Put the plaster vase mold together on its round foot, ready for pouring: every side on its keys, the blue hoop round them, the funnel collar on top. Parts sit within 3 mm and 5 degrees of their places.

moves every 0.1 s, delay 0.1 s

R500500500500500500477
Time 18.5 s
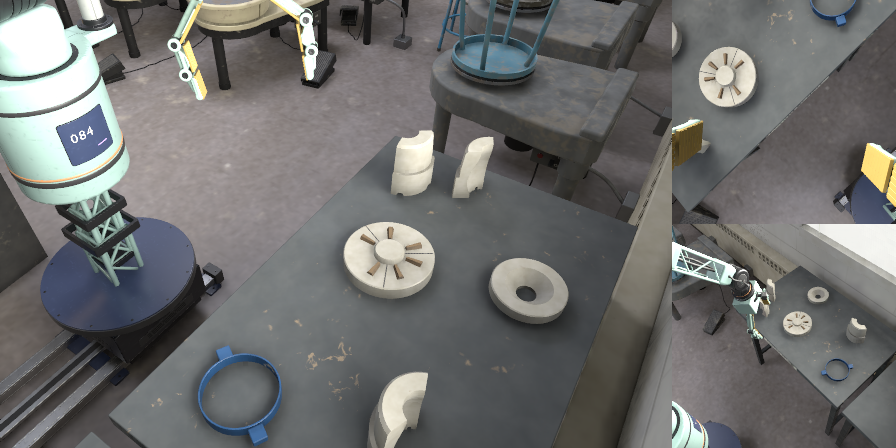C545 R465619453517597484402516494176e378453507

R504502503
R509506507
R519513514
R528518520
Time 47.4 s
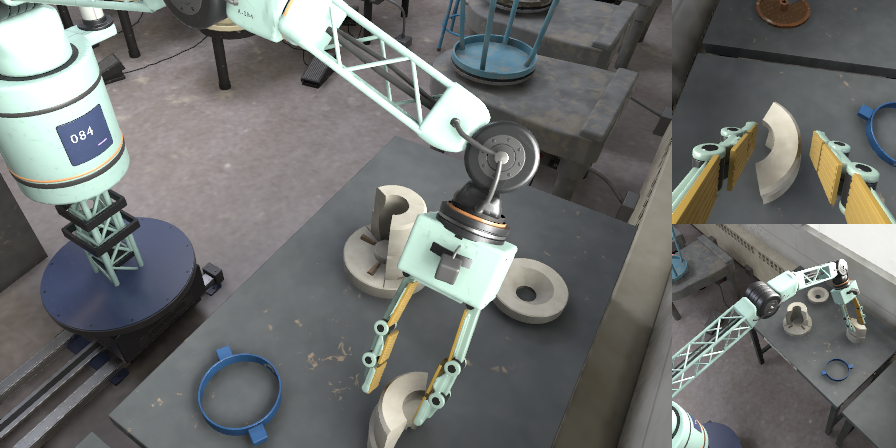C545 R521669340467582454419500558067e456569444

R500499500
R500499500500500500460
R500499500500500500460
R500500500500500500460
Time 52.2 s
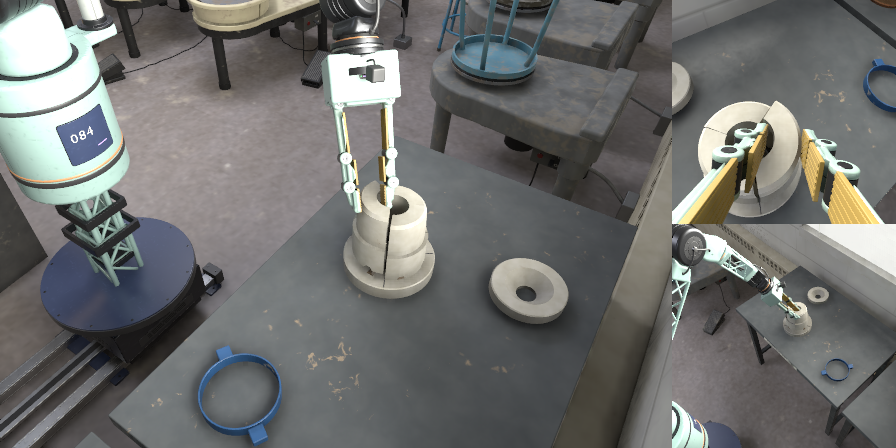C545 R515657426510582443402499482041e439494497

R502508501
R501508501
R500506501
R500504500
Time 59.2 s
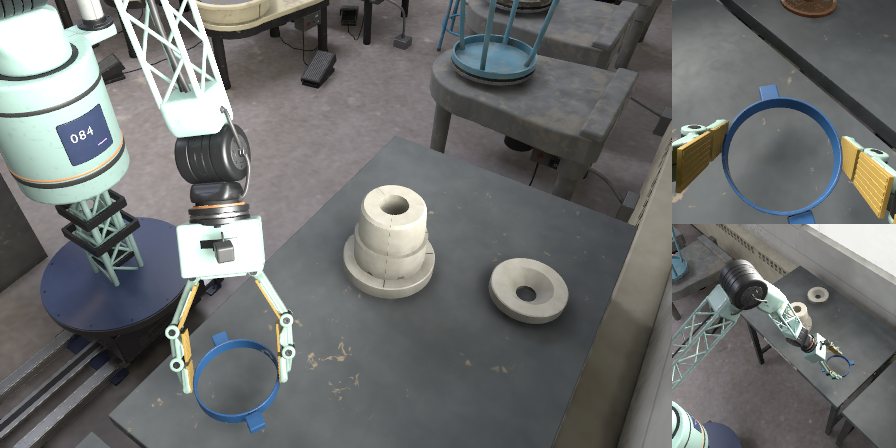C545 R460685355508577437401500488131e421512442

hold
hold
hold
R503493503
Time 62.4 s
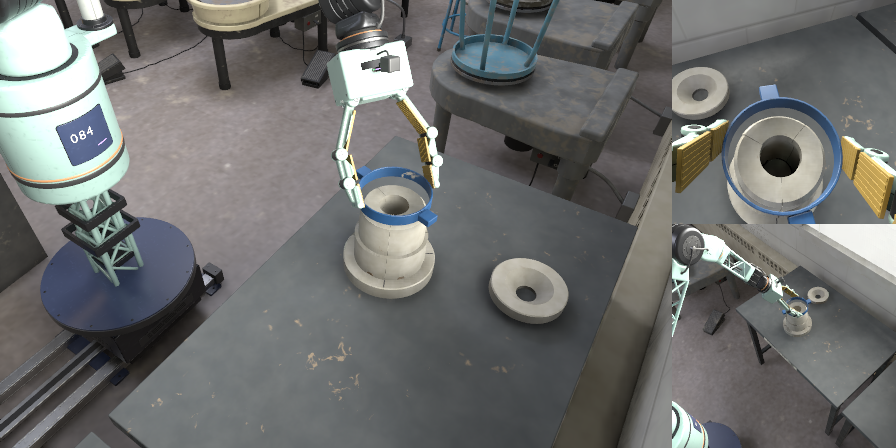C545 R525655426523577441407500464131e439494498

R500527501
R500530501
R500530500
R499526500
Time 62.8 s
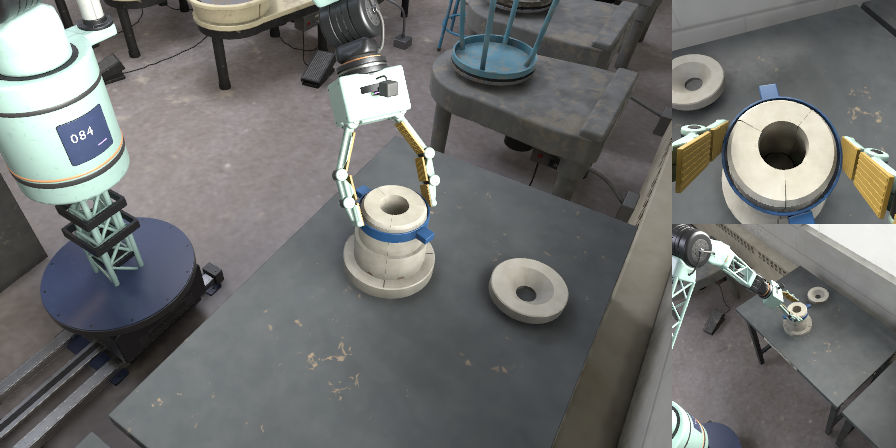C545 R525666426523577440406500465131e445501496

R499523500
R499518500
R499514500
R499508500
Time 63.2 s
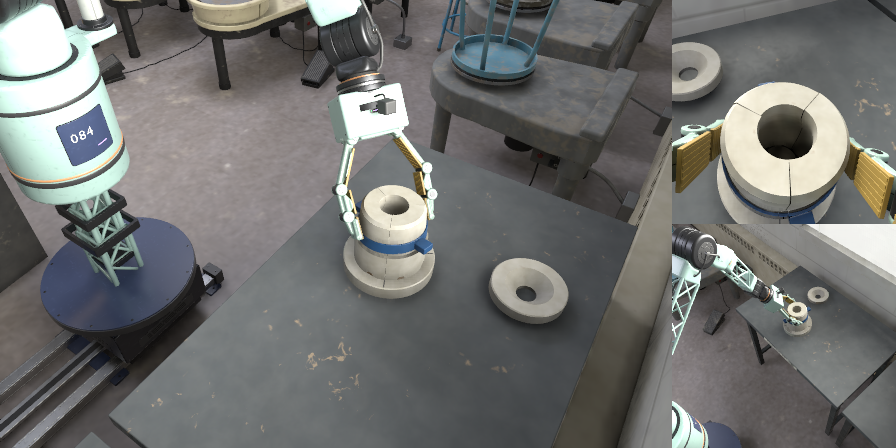C545 R525674426523577440407500464131e449506495

hold
R499503499
R499501500
R499500500
hold
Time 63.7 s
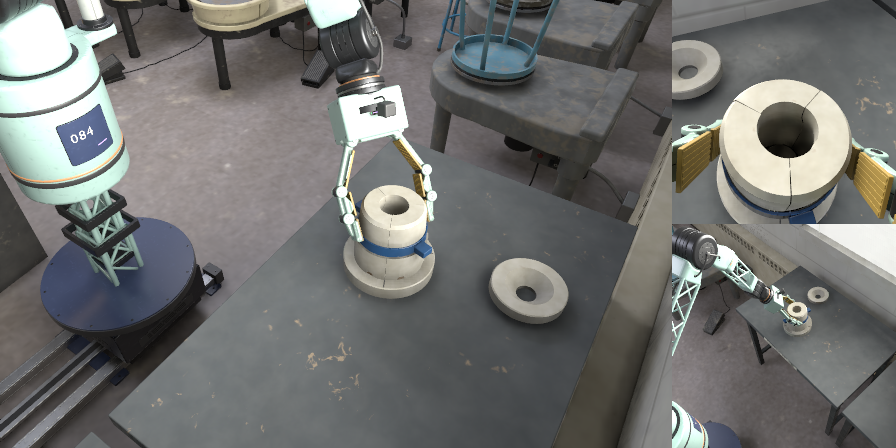C545 R525674426523577441407501464131e449507495

hold
R499500500500500500533
hold
hold
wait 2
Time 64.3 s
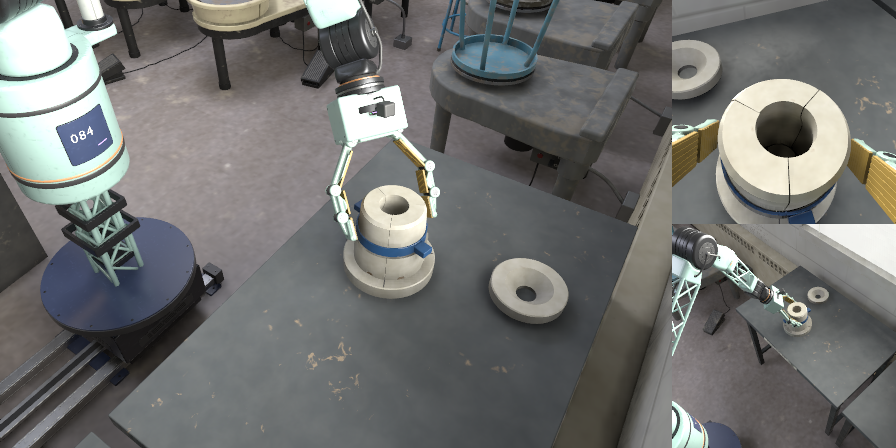C545 R525674426523577441407501464156e449507495

hold
R500496501500500500512
R499489503
R499478504
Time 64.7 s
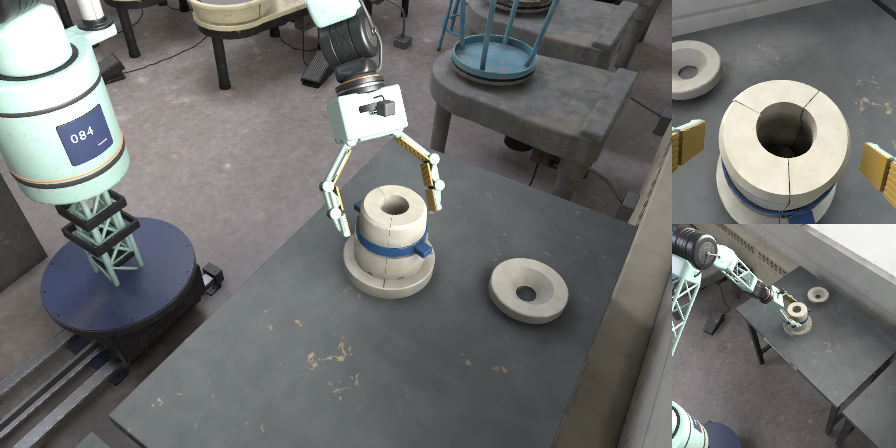C545 R525673426523577441407501464176e449507495

R501467501500499500500
R507461494500497500500
R515459484499495500500
R526467478499495500500
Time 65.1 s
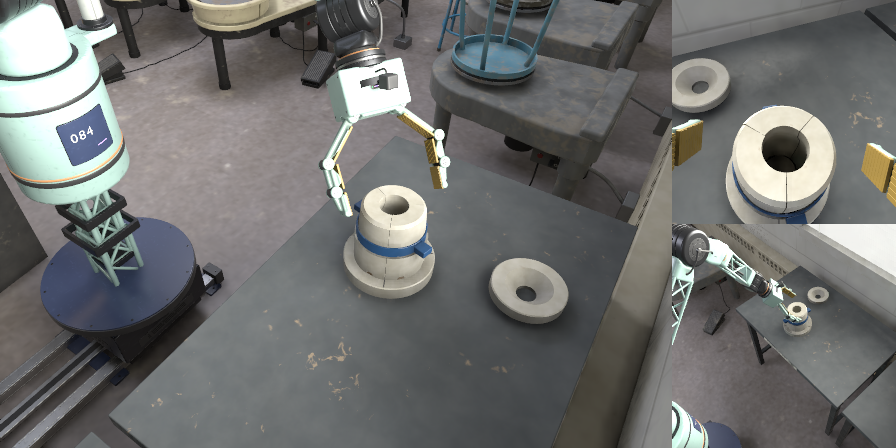C545 R527660426525577441408501461176e443498497

R538477478499494500500
R547491481499494500500
R551501484498493499500
R551509488498493498500
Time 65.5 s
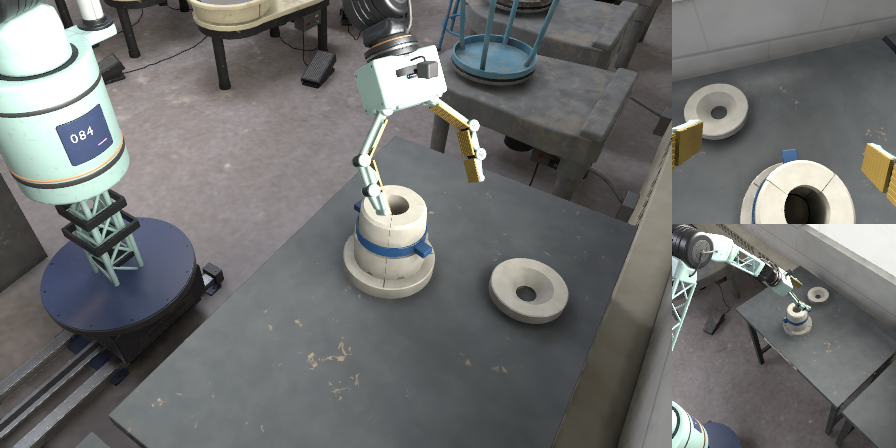C545 R543652417529577443411499454176e442499493

R551516490498493497500
R550522492498494497500
R548526494498495497500
R545529495498496498500
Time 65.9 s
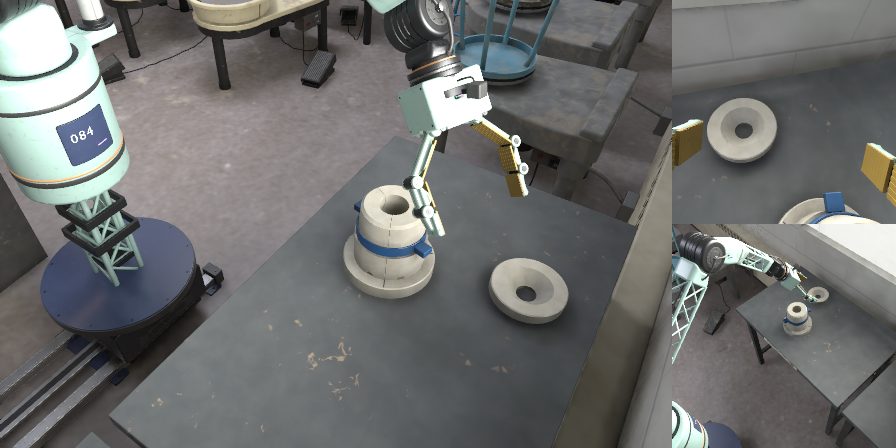C545 R563659413534576445415499447176e452512490

R542533495
R538535495
R533535495499499497500
R525530495
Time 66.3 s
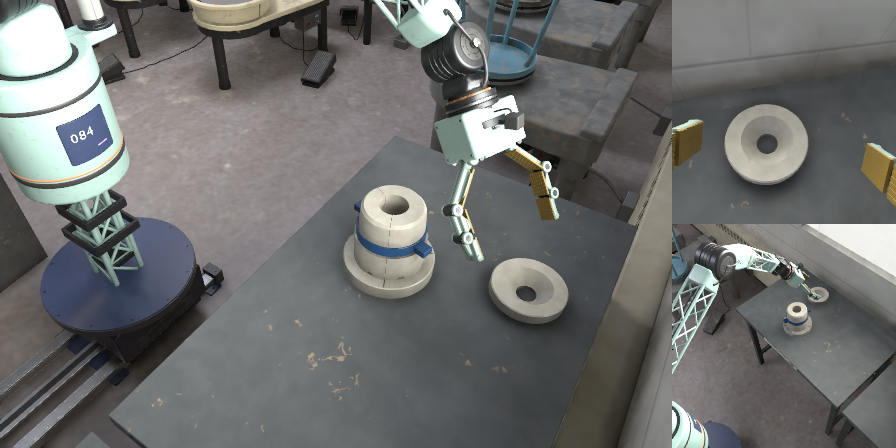C545 R580672412534576445416498445176e463531488

R516523496
R508514497
hold
hold
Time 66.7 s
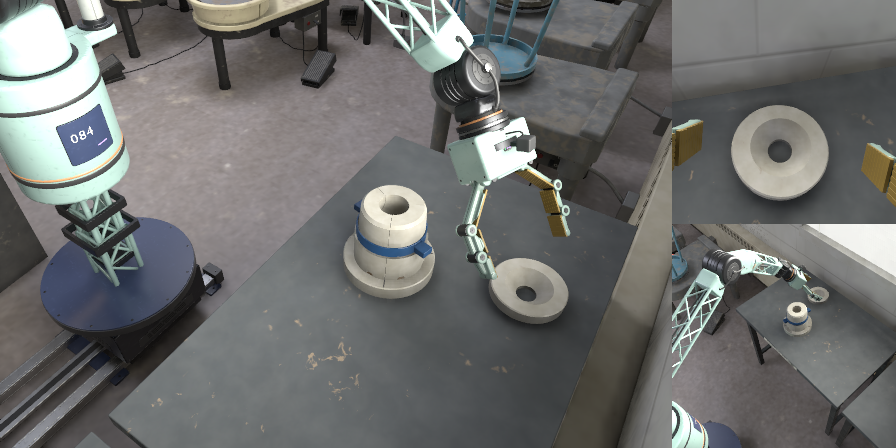C545 R586681410536575445416500445176e468543487

hold
hold
R502506499
R503513497
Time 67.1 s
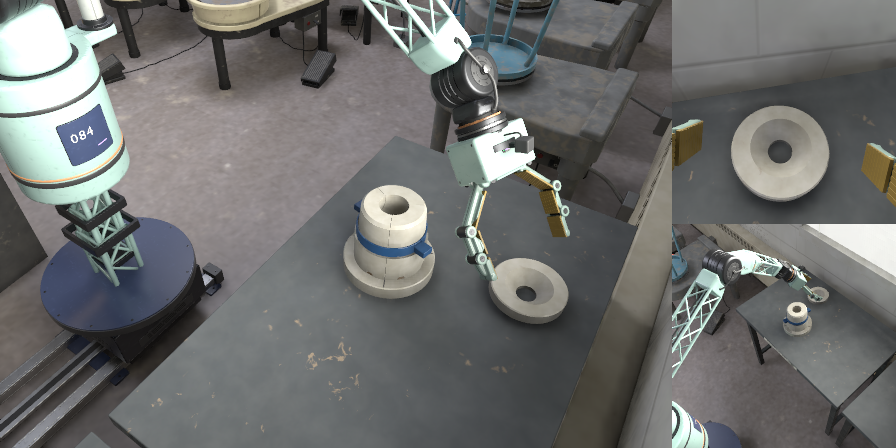C545 R586681410537575445417500445176e468543487

R505523493500499500500
R506527491
R506526491
R506524492
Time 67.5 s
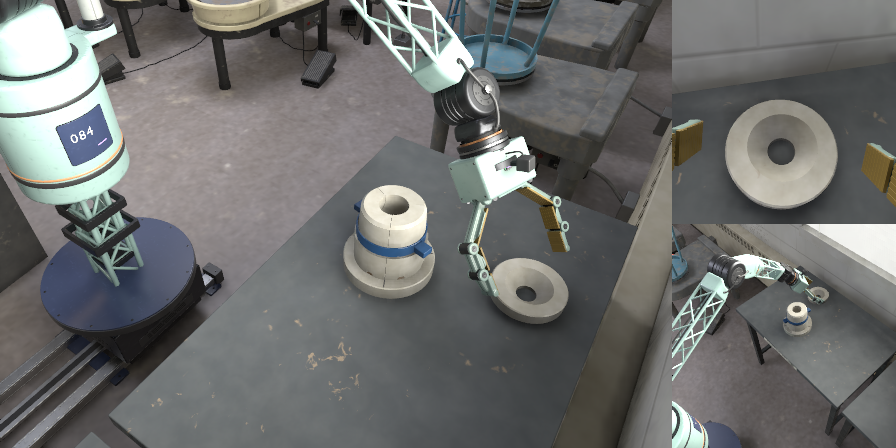C545 R588690407536575445417500444176e470550485

R504517494
R503512496
R501505498
hold
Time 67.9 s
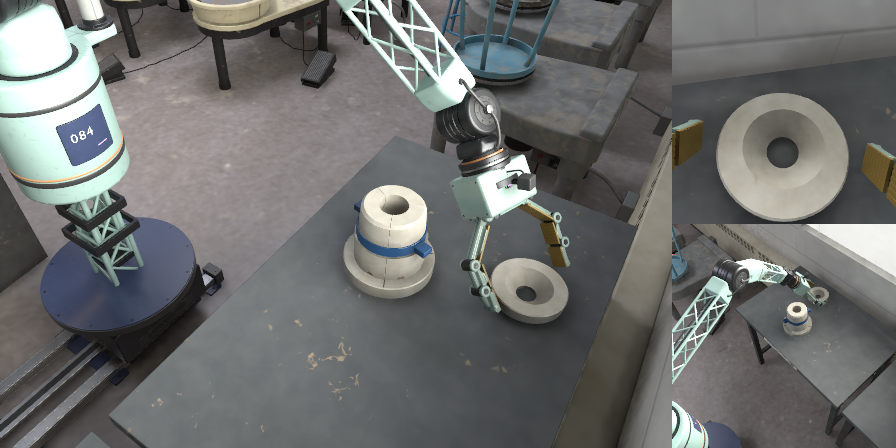C545 R589697405537575445417500444176e472558483

hold
R500500500499500500460
R500500500500500500460
R500500501500500500460
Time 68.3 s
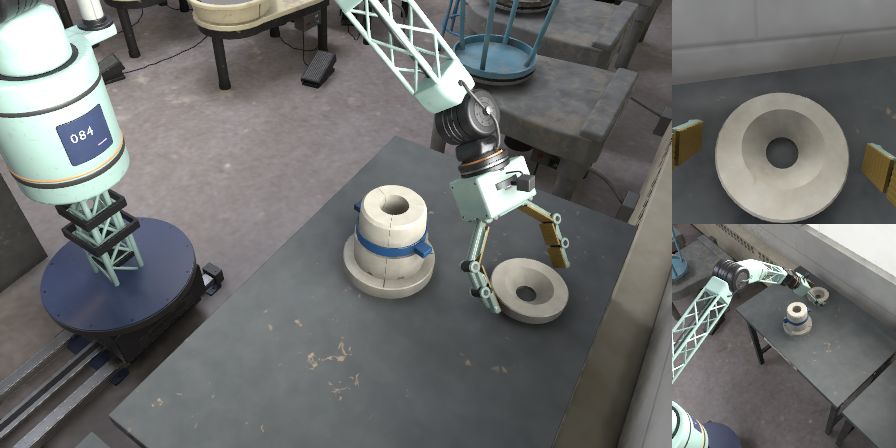C545 R589697405537575445417500444176e472558483

R500499500500500500460
R500501500500500500460
R500500500500500500460
R500500500500500500490
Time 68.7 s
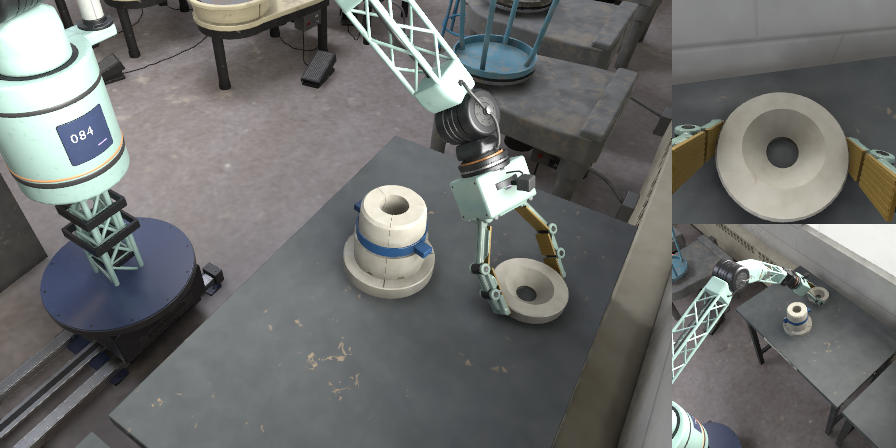C545 R589697405537575445417500444139e472558483

R500500500500500500490
R500499500500500499490
R500493500
R500485500
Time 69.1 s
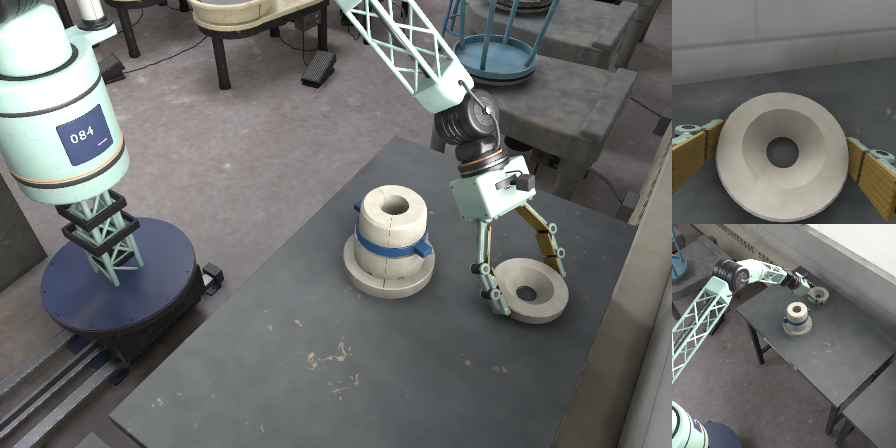C545 R589697405538574445417500444139e472558483

R500474500
R500468500
R500472500
R499481500
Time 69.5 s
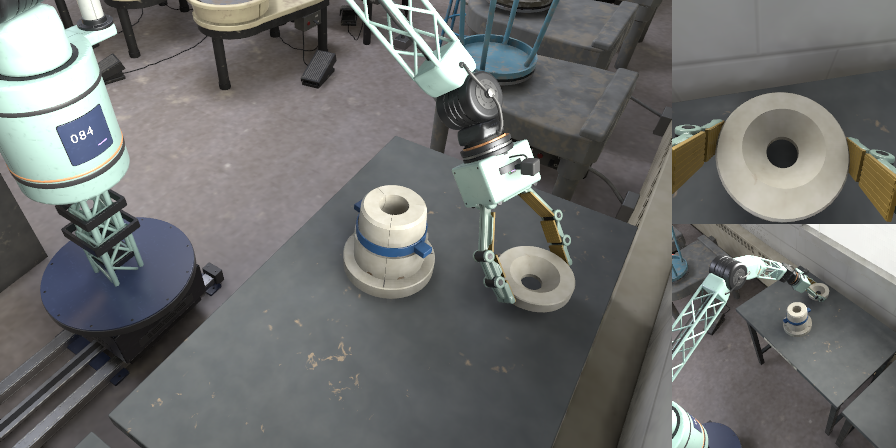C545 R589686405538574445417501444139e470552483

R500491500
hold
hold
hold
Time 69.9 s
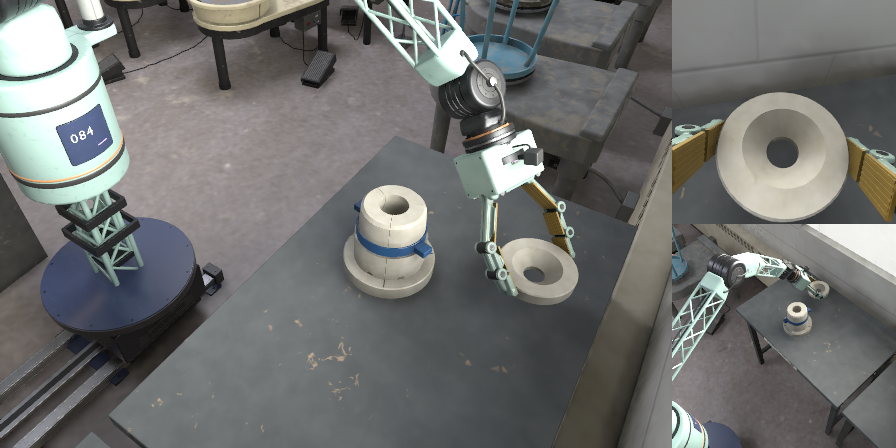C545 R589683405538574445417500444139e469548484

R497492501
R493484503
R483474506
R475469508
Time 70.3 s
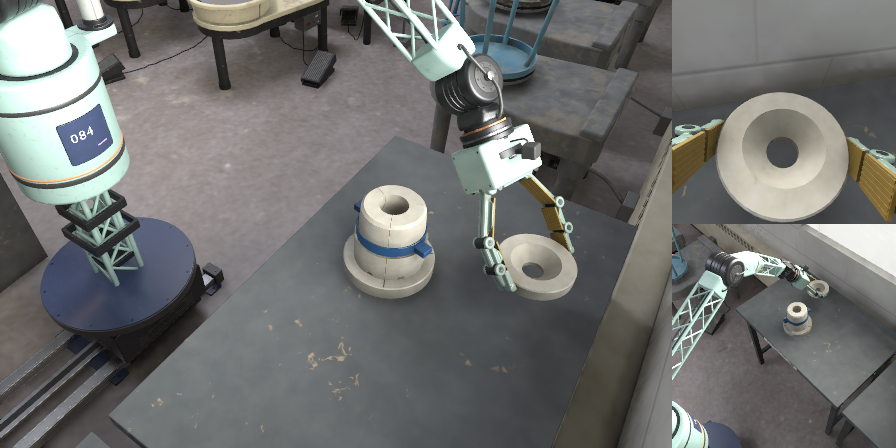C545 R587679406538574445417501444139e468545484

R468464510501499501500
R464462511501499502500
R461464512501498503500
R459467513501498502500
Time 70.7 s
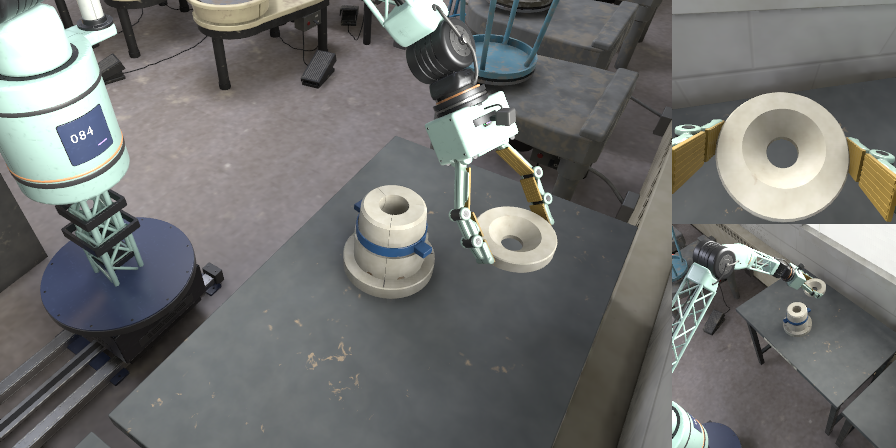C545 R574665410540573445419501442139e460526486

R457472514501498502500
R454475514501498502500
R452480515500497502500
R451484515500497502500
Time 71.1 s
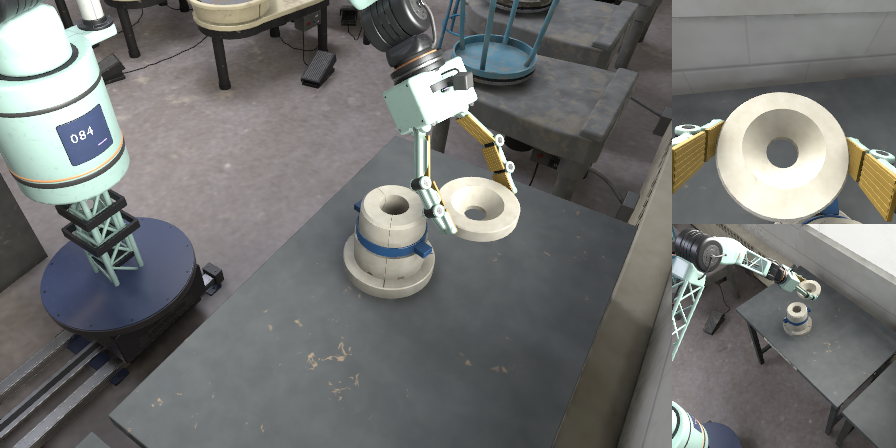C545 R557653416543574448422501438139e447507489

R450490515501498502500
R449495515501498503500
R451501514
R457506513501499502500
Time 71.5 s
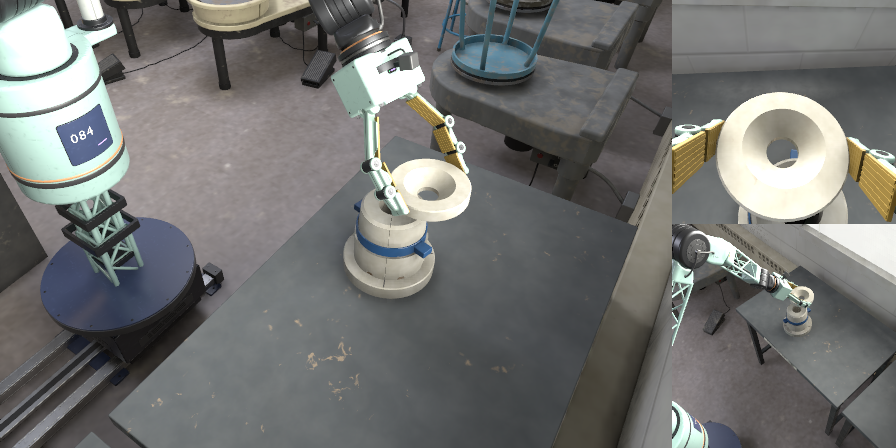C545 R537649423545574450425500434139e435493491

R470511508
R482511504
R492508501500501502500
R498503500
